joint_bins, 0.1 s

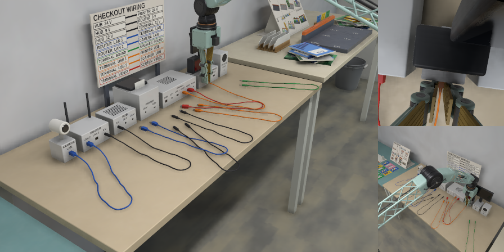R joints 13 66 57 -1 57 -13, 1034 -231 851, -1 -1 -100, 2 -100 1, 11. Torso joints 162. Base. Camera -14 1279 1567, 54 -70 -47, -80 -60 -1

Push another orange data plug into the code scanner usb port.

128 128 128 128 128 128 37 128 128 128 128
